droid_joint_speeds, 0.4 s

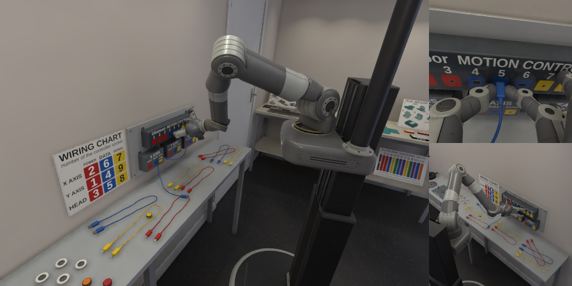R joints -33 64 -46 127 21 -66 150, 681 -158 1064, 86 -29 -42, -29 -95 7, 8, tips 0 -17 174, 30 96 175, 0 14 177, -30 95 176. Torso joints 950. Base. Camera 249 907 1523, 19 -89 -41, -97 -23 6

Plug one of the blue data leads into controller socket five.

[0.09, -0.18, 0.11, 0.10, -0.07, 0.05, -0.04, 0.92, 0.000, -0.040, 0.017, 0.000, 0.002, -0.003, 0.000, 0.063, 0.030, 0.000, 0.000, 0.000, 0.001, 0.000, 0.000, 0.000]
